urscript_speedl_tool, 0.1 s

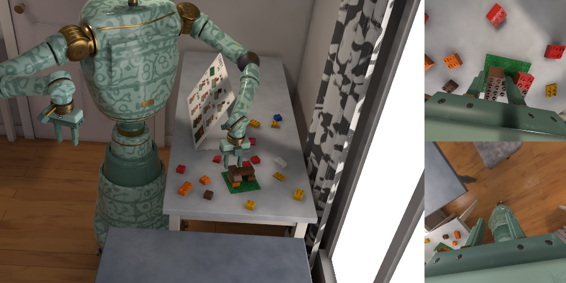R -410 955 1240, 0 100 0, -96 0 28, 45. L 168 1194 1449, 0 100 1, 96 -1 27, 44. Base. Camera 1265, 4 60 80, 100 -7 0

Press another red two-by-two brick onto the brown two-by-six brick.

speedl(in_tool([0.000, 0.000, 0.000, 0.00, 0.00, 0.00]), a=5) # right
rq_move(150) # right
speedl(in_tool([0.064, -0.164, -0.060, 0.00, 0.00, 0.39]), a=5) # left
rq_move(152) # left
set_base([0.000, 0.000, 0.00])
